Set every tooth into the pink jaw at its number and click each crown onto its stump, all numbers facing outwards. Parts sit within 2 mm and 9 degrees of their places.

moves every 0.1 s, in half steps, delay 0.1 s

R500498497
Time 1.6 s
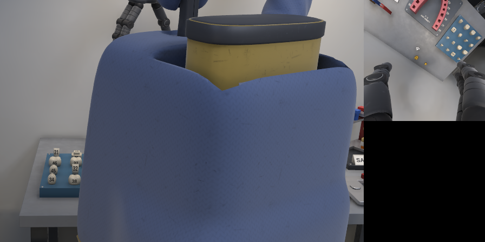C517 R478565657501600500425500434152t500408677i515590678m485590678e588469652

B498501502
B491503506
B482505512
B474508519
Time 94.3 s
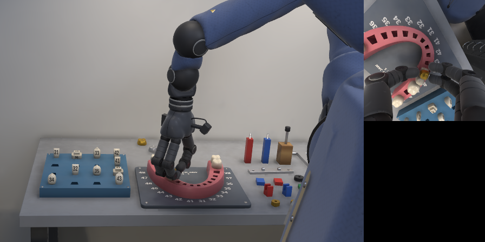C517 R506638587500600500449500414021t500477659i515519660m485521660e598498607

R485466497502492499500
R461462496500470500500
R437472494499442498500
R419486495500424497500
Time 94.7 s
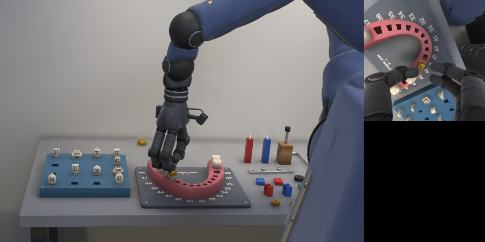C517 R499631586500600500469500405022t500477659i515521660m485522660e591492604

R409496496502416499500
R408500494501414502500
R411502494501414502500e424482482
R422512496500416500500e430490487
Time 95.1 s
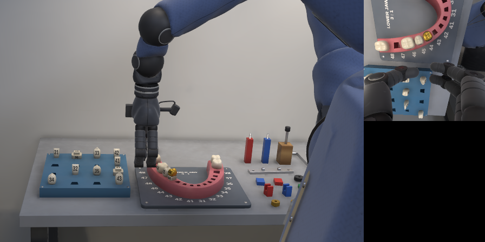C517 R481631586501600501530500405022t500477659i515521660m485522660e570485598

R435522496500424500500e453526515
R462528497500448503500e482544532
R483528501500474503500e501536527
R494516499500490503500e508520517
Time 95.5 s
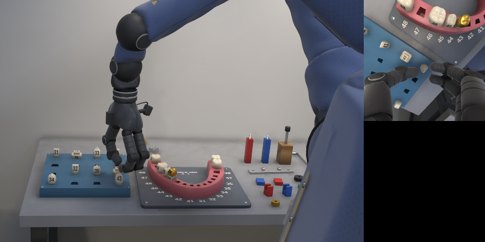C517 R472636585501600500565500424022t500477659i515521660m485522660e561489599

R497508497e512514511
Re512512511
hold
hold
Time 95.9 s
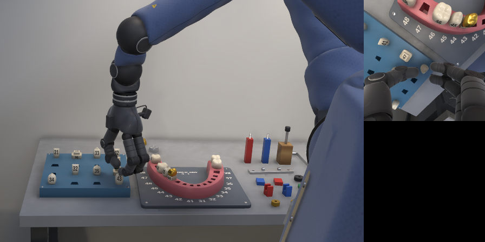C517 R471636585500600500566500425022t500477659i515521660m485522660e561489600

hold
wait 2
R499512498
R500524497
R500532500
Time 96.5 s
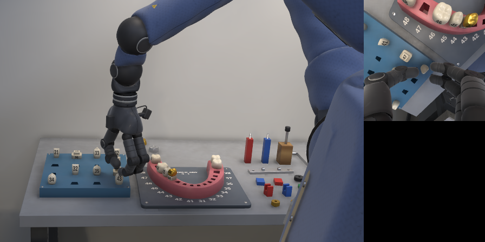C517 R472638585500600500566500425022t500477659i515521660m485522660e560490601

R499530498
R497524500
R499516498
R499508498
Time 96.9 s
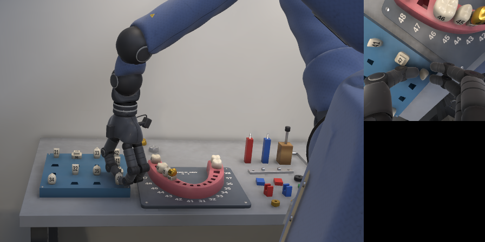C517 R472643585500600500566500425022t500477659i515521660m485522660e558492602

hold
hold
Rt500506500i500495500m500495500
hold
Ri500495500m500495500
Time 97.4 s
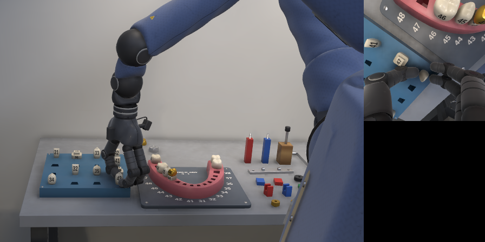C517 R472644585500600500566500425018t500479659i515520660m485520660e558493602

Rt500504500i500495500m500495500
Rt500499499i500500499m500499499
Rt500501498i500499499m500498498
hold
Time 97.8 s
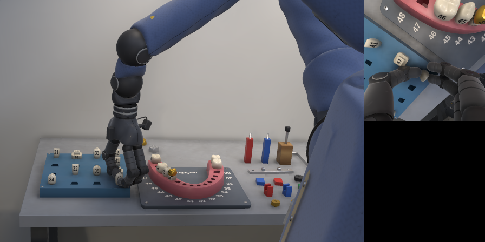C517 R472644585500600500566500425013t500481659i515515660m485518661e558493602

Rt500503499i500498500m500497499
hold
hold
Rm500496499
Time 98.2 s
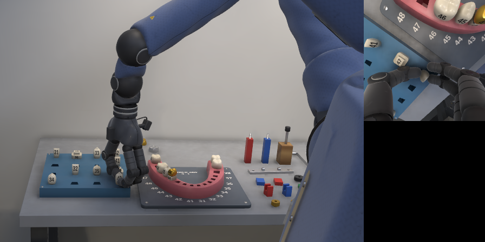C517 R472644585500600500566500425011t500482659i515514659m485518660e558493602

R496496498
R496490498i500499500
R497478500t500503498
R499466498
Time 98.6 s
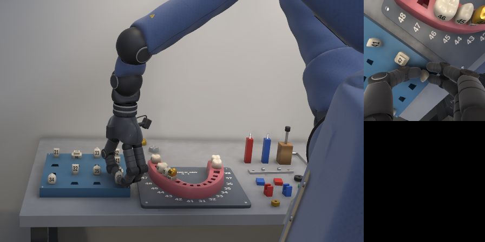C517 R472642585500600500566500425011t500482659i515513659m485518660e559492601

R499452498
R499442498502502499500
R509440498500510497500
R527444496499526498500
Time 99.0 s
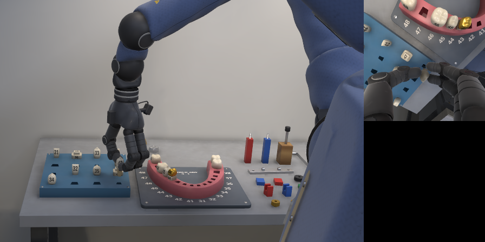C517 R472632585500600501565501424010t500482659i515513659m485518661e563488599

R556460496500542500500
R582480496500554500500
R596494495499558498500
R600500494499558498500
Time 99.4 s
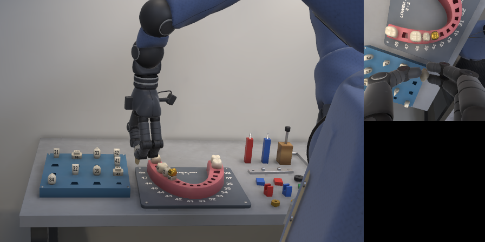C517 R489624585499600500533500405010t500482659i515513659m485518661e584489602

R596504492499558498500
R586512492500556497500
R567522495499548496500
R540534496499530496500
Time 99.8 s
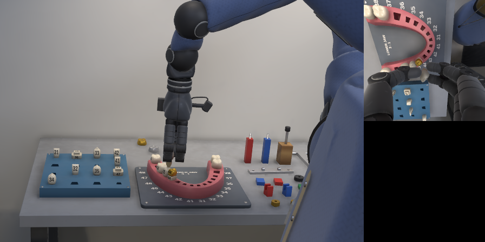C517 R507626583499600500494500400010t500482659i515513659m485518661e603497605

R519540498500514497500
R504534499
R500522500
R499512498
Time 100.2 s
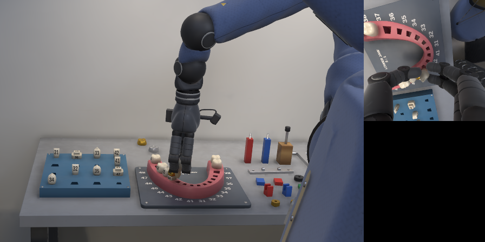C517 R510633584500600500488500401010t500482659i515513659m485518661e604501608

hold
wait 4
R496502498500502500500
R496506498
R496508498t500503499m500495498
